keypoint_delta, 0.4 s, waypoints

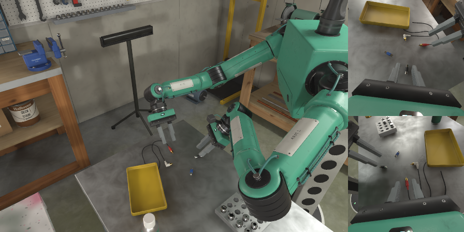R -27 701 753, 30 70 -65, -91 0 -42, 32. L 103 699 691, -63 77 -9, -14 0 99, 32. Camera 750, 0 61 79, 100 1 0

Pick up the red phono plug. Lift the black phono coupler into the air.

R504531491501501501502501501 L497533508499500496502500496
